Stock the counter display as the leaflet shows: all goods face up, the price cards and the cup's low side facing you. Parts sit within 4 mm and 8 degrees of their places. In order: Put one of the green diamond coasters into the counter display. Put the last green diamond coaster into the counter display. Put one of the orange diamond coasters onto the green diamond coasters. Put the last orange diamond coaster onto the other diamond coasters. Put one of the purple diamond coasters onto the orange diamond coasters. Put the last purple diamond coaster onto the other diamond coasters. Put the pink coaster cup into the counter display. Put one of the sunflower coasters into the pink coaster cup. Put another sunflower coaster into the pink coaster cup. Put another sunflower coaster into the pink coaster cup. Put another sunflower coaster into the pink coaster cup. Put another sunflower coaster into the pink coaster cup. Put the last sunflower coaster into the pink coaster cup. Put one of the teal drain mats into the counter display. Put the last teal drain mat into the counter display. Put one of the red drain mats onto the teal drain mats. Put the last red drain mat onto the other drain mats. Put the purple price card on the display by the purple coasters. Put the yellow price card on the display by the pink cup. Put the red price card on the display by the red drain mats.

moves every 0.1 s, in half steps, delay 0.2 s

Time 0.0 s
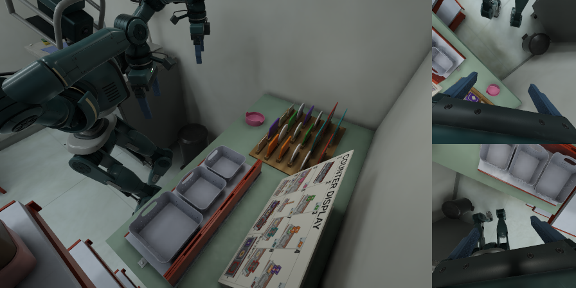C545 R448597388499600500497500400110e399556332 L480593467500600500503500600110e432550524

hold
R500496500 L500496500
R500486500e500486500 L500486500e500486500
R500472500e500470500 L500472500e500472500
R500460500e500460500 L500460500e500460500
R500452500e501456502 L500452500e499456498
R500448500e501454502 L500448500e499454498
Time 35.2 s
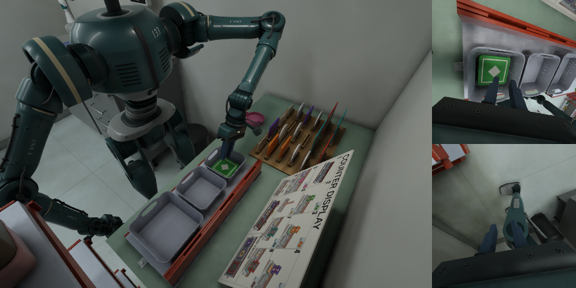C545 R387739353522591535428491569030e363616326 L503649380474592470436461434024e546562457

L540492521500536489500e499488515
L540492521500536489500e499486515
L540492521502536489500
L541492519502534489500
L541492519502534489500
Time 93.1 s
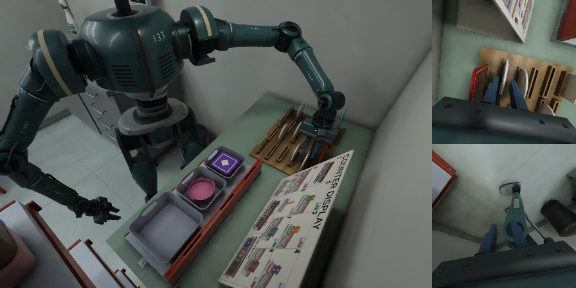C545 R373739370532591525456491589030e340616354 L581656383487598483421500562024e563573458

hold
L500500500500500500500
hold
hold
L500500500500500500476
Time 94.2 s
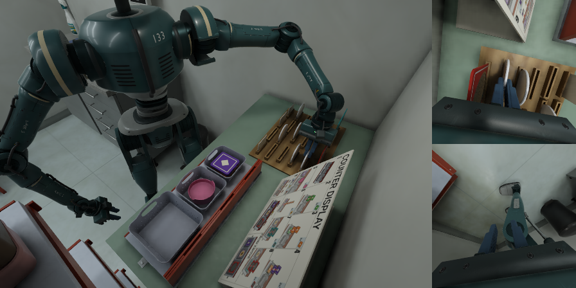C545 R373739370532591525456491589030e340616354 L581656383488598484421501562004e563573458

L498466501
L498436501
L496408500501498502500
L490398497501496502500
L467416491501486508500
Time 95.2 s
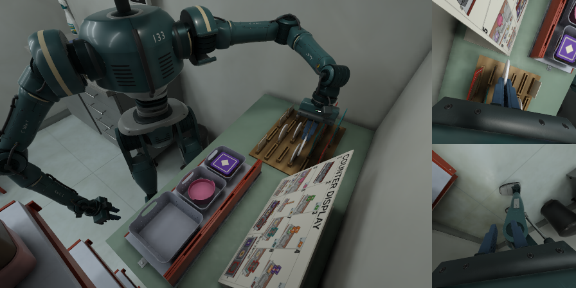C545 R373739370532591525456491589030e340616354 L567631380480597483412490546004e562568463

L416510476502466523500
L415510474502466523500e504500488
L415512474503466520500
L415510474503466520500
L416510476501468521500
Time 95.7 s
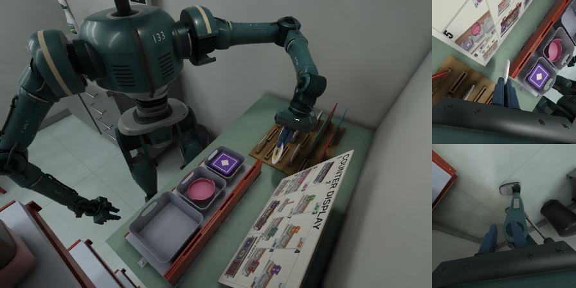C545 R373739370532591525456491589030e340616354 L545634373469592477405472517004e562569460

L418508475501468521500
L418510475502466523500
L418510475502466523500
L418510475501466521500
L420508475501468521500
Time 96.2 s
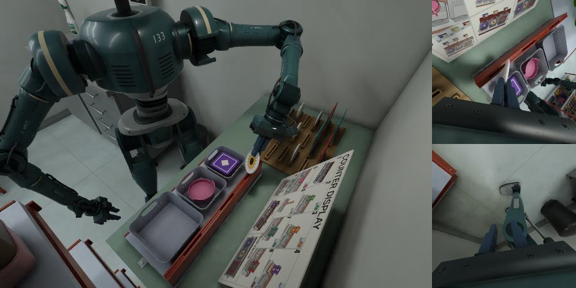C545 R373739370532591525456491589030e340616354 L522636367460586468412454487004e563572455

L420508475501468521500e502512465
L422510474501466521500
L420510475501466521500
L421510476502466523500
L424508475501468521500
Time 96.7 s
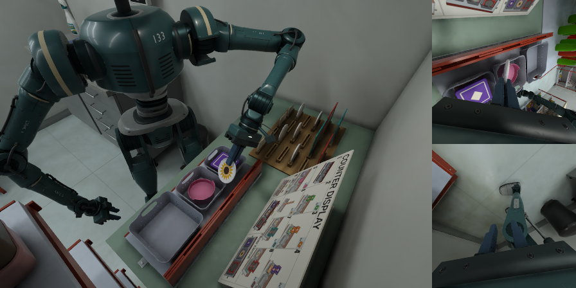C545 R373739370532591525456491589030e340616354 L501639360456578457430440462004e563577445

L430506477501470521500
L442504481500474517500
L458504486500480513500
L480502493500490506500
L495500498
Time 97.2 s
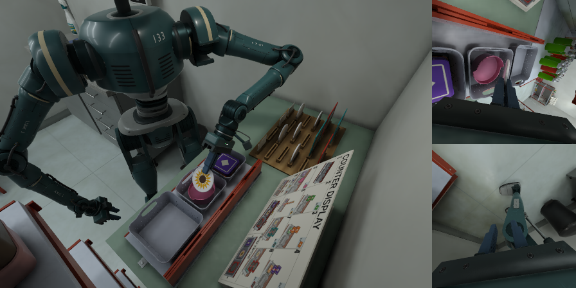C545 R373739370532591525456491589030e340616354 L483641354455571446453430446004e560588436

hold
hold
L501520502e497504497
L501538502e496512500
L500548504501498502500e492520501
L500548504
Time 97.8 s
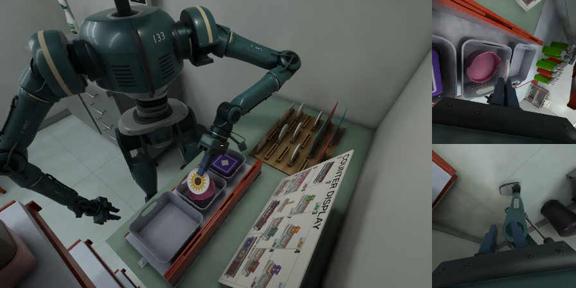C545 R373739370532591525456491589030e340616354 L481643354455571445456429445004e559590436

L501544502
L501534502
L501520502502500499500
hold
hold
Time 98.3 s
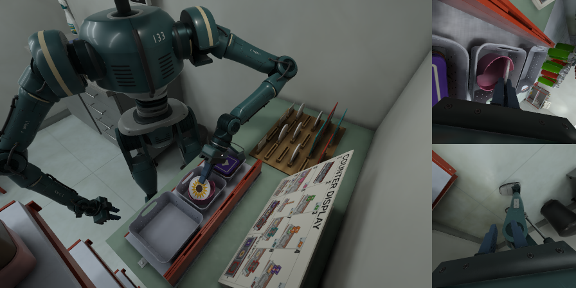C545 R373739370532591525456491589030e340616354 L481654355455570445457429444004e558595436

hold
L500500500500500500510
hold
hold
hold
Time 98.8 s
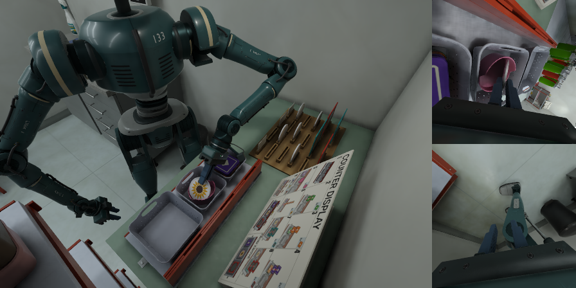C545 R373739370532591525456491589030e340616354 L481654355455571445457429444014e558595436

L515492518
L541476551
L547454562
L531434544e519436555
L513440518
